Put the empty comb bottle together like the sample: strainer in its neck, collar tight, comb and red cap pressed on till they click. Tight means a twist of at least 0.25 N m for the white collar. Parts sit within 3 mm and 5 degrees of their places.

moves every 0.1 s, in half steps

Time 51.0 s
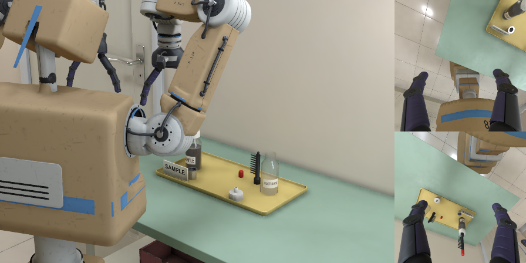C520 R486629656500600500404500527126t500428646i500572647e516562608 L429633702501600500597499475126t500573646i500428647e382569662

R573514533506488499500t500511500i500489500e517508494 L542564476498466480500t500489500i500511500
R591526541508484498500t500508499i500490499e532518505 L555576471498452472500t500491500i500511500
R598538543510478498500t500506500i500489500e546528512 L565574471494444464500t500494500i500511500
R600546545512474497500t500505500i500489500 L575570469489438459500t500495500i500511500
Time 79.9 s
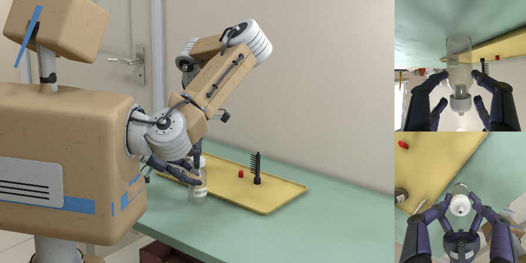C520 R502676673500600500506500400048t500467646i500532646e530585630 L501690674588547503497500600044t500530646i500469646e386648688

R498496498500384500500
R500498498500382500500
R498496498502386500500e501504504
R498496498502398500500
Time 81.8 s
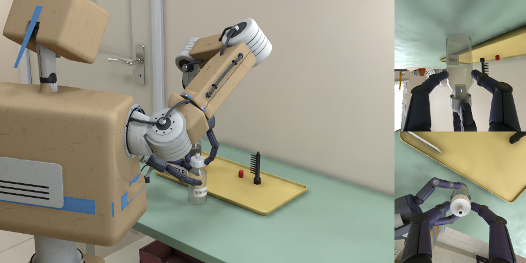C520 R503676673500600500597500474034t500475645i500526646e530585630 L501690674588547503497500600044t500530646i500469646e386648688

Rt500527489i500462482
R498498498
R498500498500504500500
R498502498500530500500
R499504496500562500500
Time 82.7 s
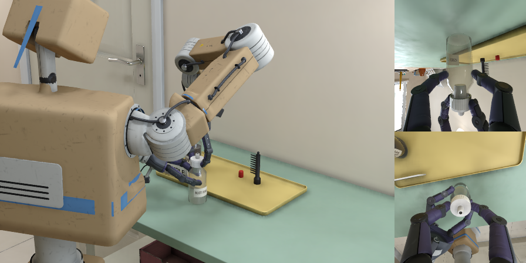C520 R502676673500600500551500414033t500475645i500525646e532588631 L501690673588547503497500600044t500530646i500469646e386648688

R497504497500610500500
R497504497498610500500e502512508
R497504497498610500500
R497504497498608498500e497502507
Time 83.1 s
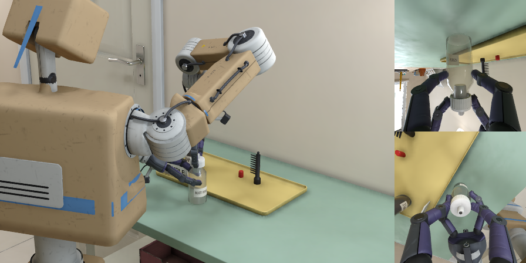C520 R503676673500600500473500404033t500475645i500525646e533590631 L501690673588547503497500600044t500530646i500469646e386648688

R495504497498608498500e493498506
R495504497500610500500
R496504499500610500500
R498504498498612500500e497502507
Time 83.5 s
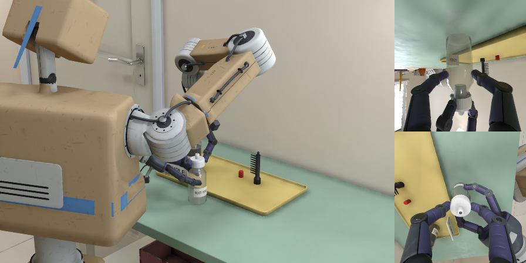C520 R502676673500600501412500452033t500475645i500525646e533591632 L501690673588547503497500600044t500530646i500469646e386648688

R496504499498610500500e493494504
R496504499500610500500
R496504499500610500500
R498504498500610500500e499504504
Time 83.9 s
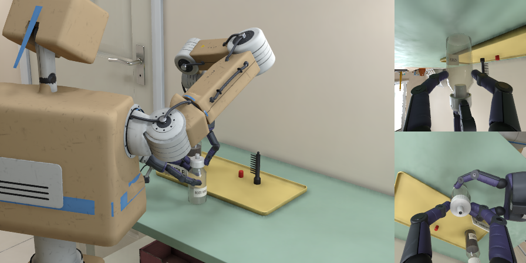C520 R502677673500600500404500529033t500475645i500525646e533591632 L501690674588547503497500600044t500530646i500469646e386648688

R496504499500610500500e495496503
R496504499500610500500
R498504498500610500500e503510505
R498504500500608502500
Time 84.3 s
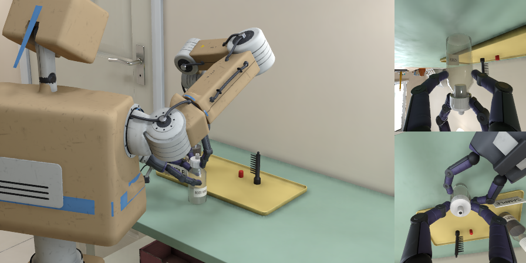C520 R502677673501600500454500589033t500475645i500525646e533590632 L501690674588547503497500600044t500530646i500469646e386648688

R498504500500592500500e499504504
R498504498500572500500e494494501
R498504498500542500500
hold
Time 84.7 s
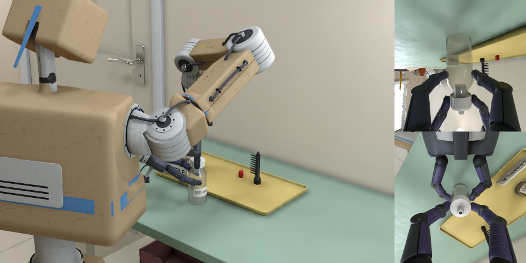C520 R502677673500600500504500600033t500475645i500525646e533590632 L501690674588547503497500600044t500530646i500469646e386648688

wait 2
R498500498t500514496i500480494
R498498498t500501500i500499500
R498496498t500498500i500502500
R498496498500494500500t500496500i500504500
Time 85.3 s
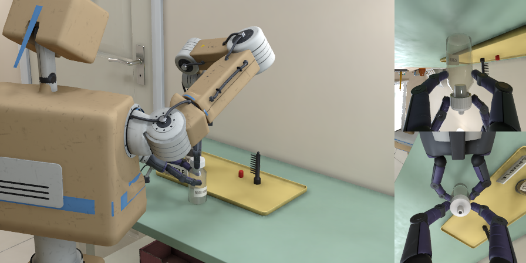C520 R502676673500600500505500600037t500473646i500527646e533589632 L501690674588547503497500600044t500530646i500469646e386648688

R498496498500462500500t500495500i500505500
R496496499500426500500t500494500i500505500
R496498499500402500500t500496500i500503500e490488500
R498498498500390500500
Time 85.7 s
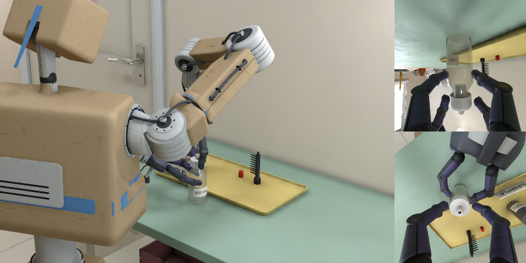C520 R502676673500600500468500595047t500468646i500532646e532588631 L501690674588547503497500600044t500530646i500469646e386648688

R498496498500386500500
R497496497500384500500
R497498497500382500500e491488498
R498498498500384502500
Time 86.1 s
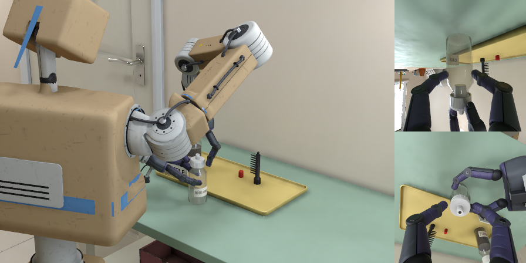C520 R502676673500600500405500530049t500467646i500532646e530586631 L501690674588547503497500600044t500530646i500469646e386648688

R498496498500384500500e498500502
R498496498502382500500
R497498497502382500500
R497498497500382500500e501504504
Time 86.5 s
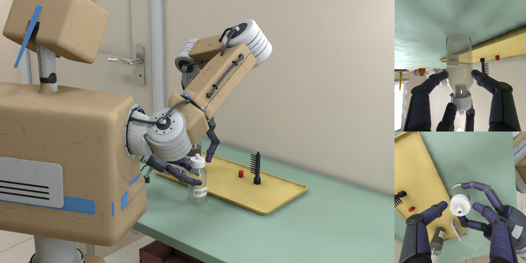C520 R502676673500600500415500447049t500467646i500532646e530585630 L501690674588547503497500600044t500530646i500469646e386648688

R498496498500386500500
R498498498500384500500
R498498498500382500500
R500496498500384500500e502504502
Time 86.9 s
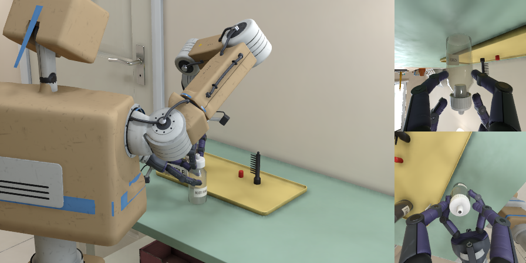C520 R502676673500600500484500401049t500467646i500532646e530585631 L501690674588547503497500600044t500530646i500469646e386648688

R500496498502384500500
R500498498502384500500
R498498498500384500500e501504504
R498496498500386500500
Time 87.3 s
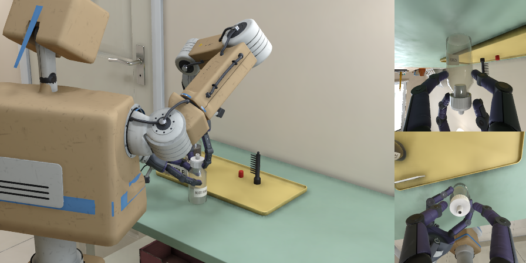C520 R503676673500600500564500423049t500467646i500532646e530585630 L501690674588547503497500600044t500530646i500469646e386648688

R498496498500384500500
R498498498500386500500e501506504
R498498498500398500500
R498498498500414500500
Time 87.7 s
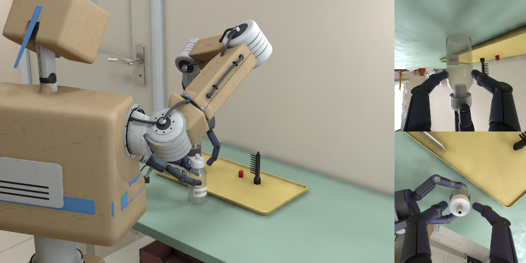C520 R503676673500600500600500493049t500467646i500532646e530586631 L501690674588547503497500600044t500530646i500469646e386648688

R498496498500450500500
hold
hold
R498498498500500500500
hold
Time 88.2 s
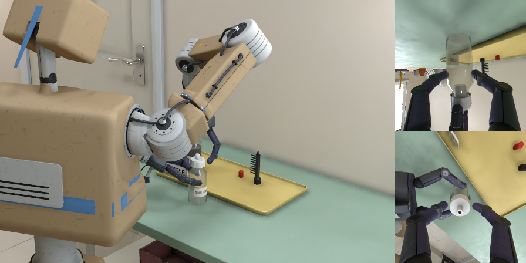C520 R503676673500600500599500516049t500467646i500532646e530585630 L501690674588547503497500600044t500530646i500469646e386648688

hold
Rt500504500i500496500
hold
Rt500505500i500496500
Rt500504500i500496500
Rt500504500i500496500
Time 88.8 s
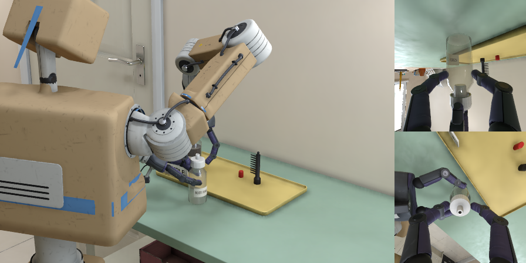C520 R503676673500600500599500516038t500472646i500527646e530585630 L501690674588547503497500600044t500530646i500469646e386648688

Rt500499500i500496500
Rt500504499i500494499
Rt500515495i500479493
Rt500525491i500467486
Rt500527489i500463482
R498496498t500527489i500463482
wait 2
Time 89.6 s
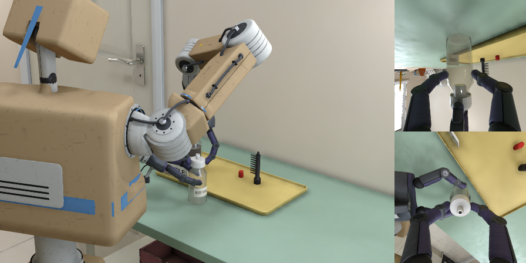C520 R503677673500600500599500516034t500475645i500525646e530585631 L501690674588547503497500600044t500530646i500469646e386648688

R498498498
R498500498502506500500
R498502498500532500500
R498502498500562500500
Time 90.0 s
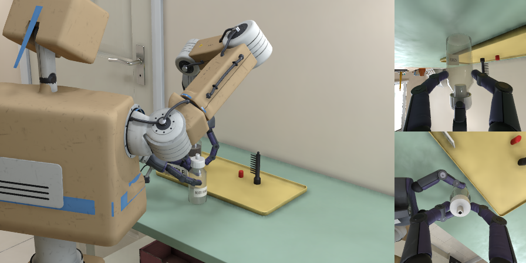C520 R503677673500600500600500507033t500475645i500525646e530586631 L501690674588547503497500600044t500530646i500469646e386648688

R498502498500588500500
R497502497500600500500
R497502497500610500500
R498502498500610500500
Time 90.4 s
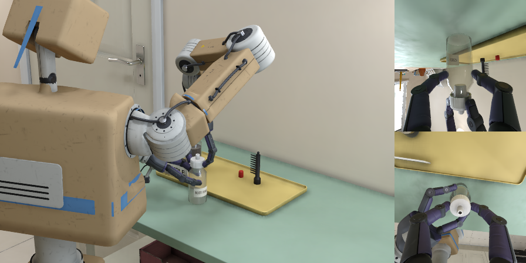C520 R502677673500600501575501434033t500475645i500525646e532589631 L501690674588547503497500600044t500530646i500469646e386648688

R498502498498608500500e502510508
R497502497498610500500
R495502497500612498500
R495502497500612498500
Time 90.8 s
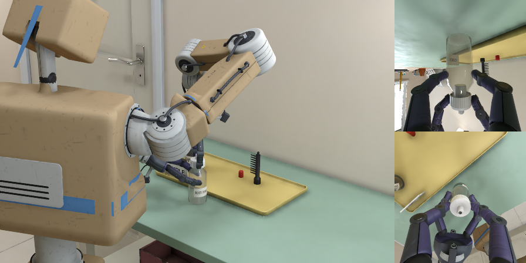C520 R502677673500600501505501400033t500475645i500525646e533590632 L501690674588547503497500600044t500530646i500469646e386648688

R496502499498610500500e495498503
R498502498498610500500
R498502498500610500500
R496502499500612500500e501508506
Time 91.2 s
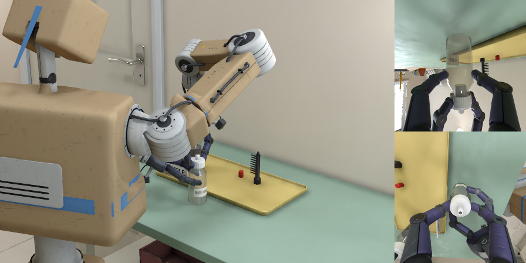C520 R502677673500600501432500427033t500475645i500525646e533591632 L501690674588547503497500600044t500530646i500469646e386648688

R496502499500608500500e493494504
R496502499498608500500
R496502499498612500500e499506506
R498502498500612500500
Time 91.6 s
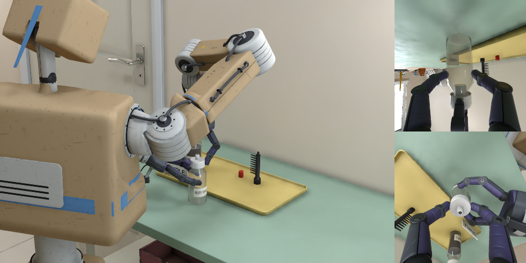C520 R502677674500600500400500498033t500475645i500525646e533591632 L501690674588547503497500600044t500530646i500469646e386648688

R496502499500608500500e495498503
R496502499500608500500
R498502498498610500500
R498502500498608500500e503510505
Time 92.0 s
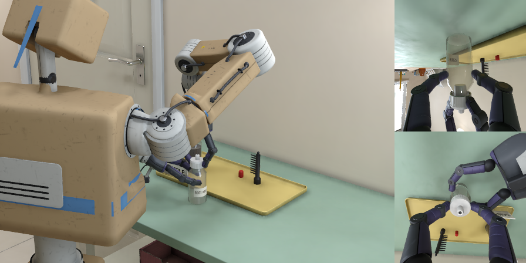C520 R502677674500600500421500562033t500475645i500525646e533591632 L501690674588547503497500600044t500530646i500469646e386648688

R498502498500594500500e497498503
R498502498500572500500e494494501
R498502498500542500500
hold
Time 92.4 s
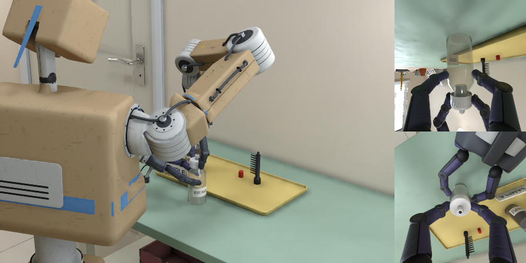C520 R502677674500600500463500593034t500475645i500525646e533590632 L501690673588547502498500600044t500531646i500470645e386648688

hold
hold
R498502498500514500500
R498502498500526500500
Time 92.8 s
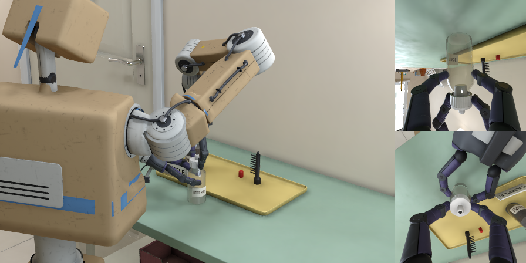C520 R502677674500600500468500595034t500475645i500525646e533590632 L501690674588547502498500600043t500531646i500470645e386648688

R498502498500532500500
R498502498500530500500
R500502498500520500500
hold
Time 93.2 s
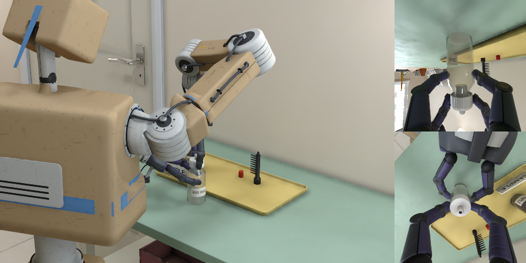C520 R502677674500600500482500598034t500475645i500525646e533591632 L502690674588547502498500600043t500531646i500471645e386648688

hold
R500500498t500520493i500471488
R500498498t500507498i500489497
R500496498t500499500i500501500
R498494498t500497500i500503500
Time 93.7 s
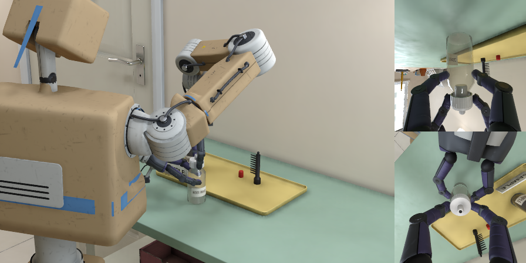C520 R503677674500600500483500599036t500474645i500526646e533591632 L502690673588547502498500600043t500531646i500471645e386648688

R495478497t500495500i500504500
R497460497t500494500i500506500e490476490
R502452500500494498500t500495501e482464486
R508456506500482498500i500503501e479462488
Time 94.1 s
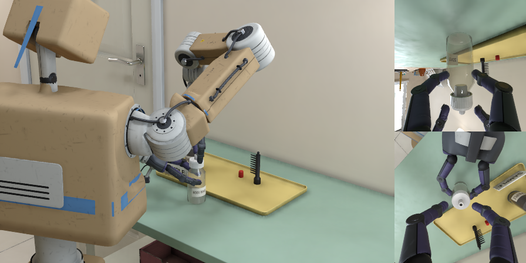C520 R503672674500600500483500599046t500468645i500531646e532586630 L501690674588547503497500600043t500531646i500471645e386648688

R527472519501458496500e482474494
R548488530505436493500
R557498536506426492500 L498498498
R560502538506422492500 Lt500471489i500537485
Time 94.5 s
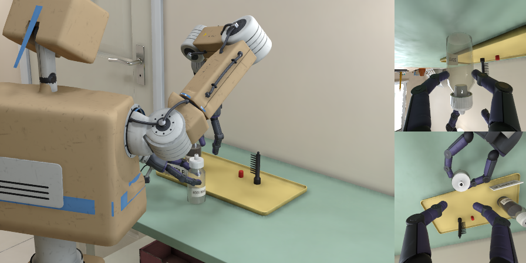C520 R512668680503600503444499583050t500466646i500533647e530583628 L501690674588547503497500600043t500531646i500471645e386648688

R559504536506420492500
R559506536508418492500e517520502
R557506534509420494500e527532500
R559508534509420496500e529538502
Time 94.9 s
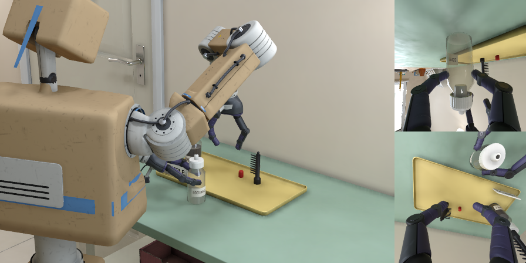C520 R525669688503599510408499539050t500466646i500533647e533586628 L501690674588547503497500600043t500530646i500470645e386648688

R561510535512420497500e527538502
R562510537512420497500e520536508
R564512539512424499500e511538520
R560512538510432500500e501542531
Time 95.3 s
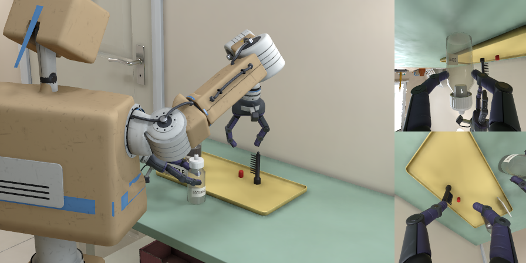C520 R537672695497599516401499489050t500466646i500533647e538594629 L501690674588547503497500600043t500530646i500470645e386648688

R545510529508452498500e493534532
R529508518504472499500e488526529
R514504509502488500500e491520523
R505502505e493516516
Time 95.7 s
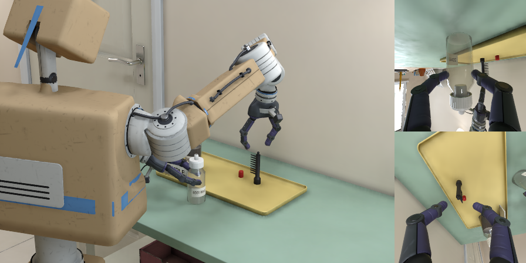C520 R546674700491598518409499459050t500466646i500533647e537599634 L501690674588547503497500600043t500530646i500470645e386648688

R500500502
hold
hold
R497496497
hold
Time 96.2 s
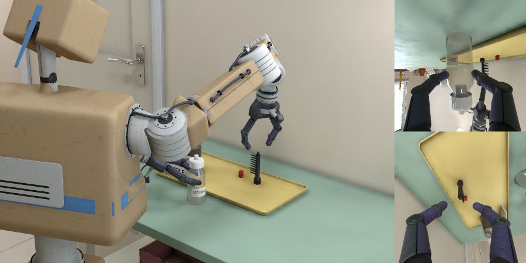C520 R547675701491598518409499459050t500466646i500533647e536600635 L501690674588547503497500600043t500530646i500470645e386648688

hold
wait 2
R497520497t500512500i500488500
R495544497
R495556497t500502500i500498500
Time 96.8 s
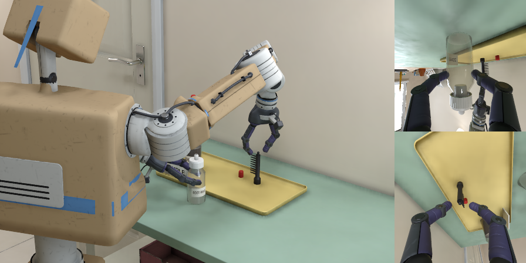C520 R547681701491598518409499459031t500476646i500524647e538602635 L501690674588547503497500600043t500530646i500470645e386648688

R497558497t500508498i500487497
R497552497t500501500i500498500
R497542497t500511497i500485495
R497528497t500499501i500501501
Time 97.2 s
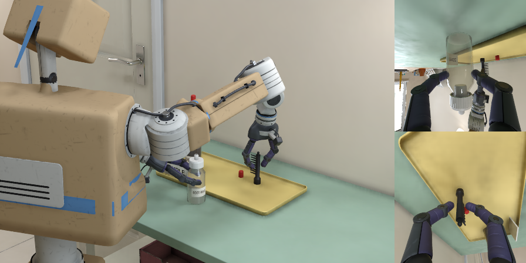C520 R547692701491598518409499459017t500482645i500515644e540609635 L501690674588547503497500600043t500530646i500470645e386648688

R497518497t500499501
R497510497
hold
hold
Ri500501500
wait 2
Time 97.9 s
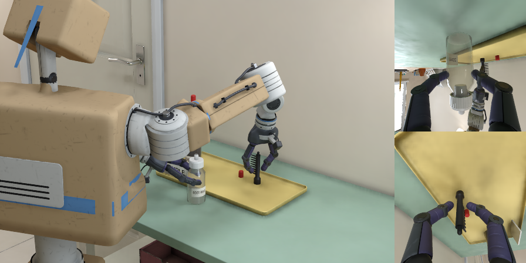C520 R547694701491598518409499459024t500479646i500520647e540611635 L501690674588547503497500600043t500530646i500470645e386648688

R498496498t500505500i500495500
R500496498
Rt500505500i500495500
Rt500505500i500495500
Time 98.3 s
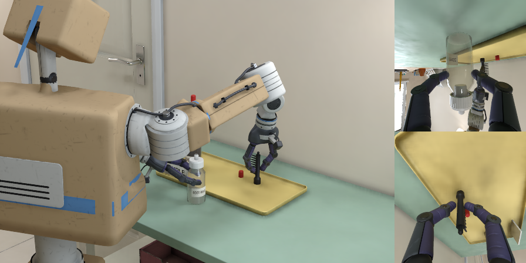C520 R547694701491598518409499459014t500484646i500515647e540611635 L501690674588547503497500600043t500530646i500470645e386648688

Rt500505500i500495500
R497492497t500505500i500495500
R497476497t500503499i500496498
R495456497t500508496i500487494
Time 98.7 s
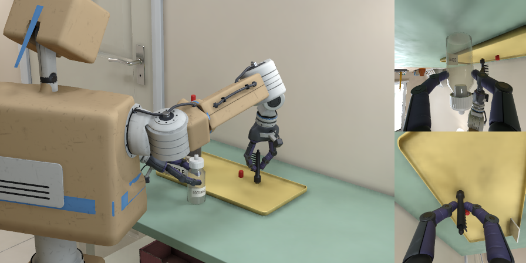C520 R547691701491598519409500459009t500487647i500513647e540610635 L501690674588547503497500600043t500530646i500470645e386648688

R488436494t500513494i500480490
R479420488t500515493i500478489
R455412473i500478489
R431408458
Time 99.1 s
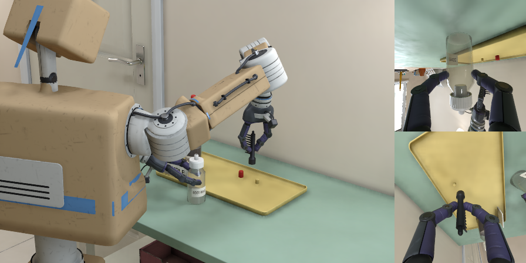C520 R541675697492598519409500459007t500488646i500512646e540601631 L501690674588547503497500600043t500530646i500470645e386648688

R414418448500498498500i500478490e505448458
R403428442e497446460
R394438438e491446461
R394448438e487454470
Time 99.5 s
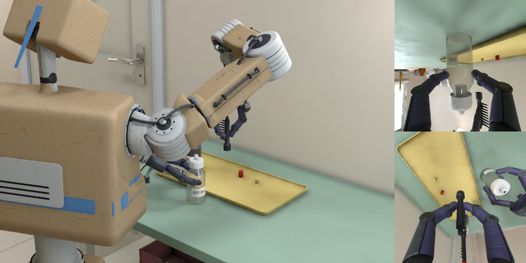C520 R521661686493598520409502459007t500488646i500512646e541590621 L501690674588547503497500600043t500530646i500470645e386648688

R400456441e485462479
R407464443e481462482
R427478457e481470490
R453488474
